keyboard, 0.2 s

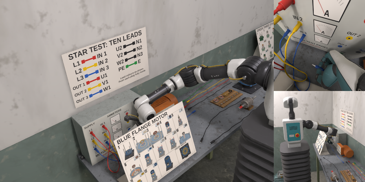R -107 942 970, -10 84 -54, -53 41 74, 0, tips 18 36 106, 19 55 108, 7 45 63, -10 43 56, -22 42 51. Base. Camera 1004, -5 52 85, 100 9 0

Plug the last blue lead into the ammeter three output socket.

> d3 r12 w2 k2 e7 l4
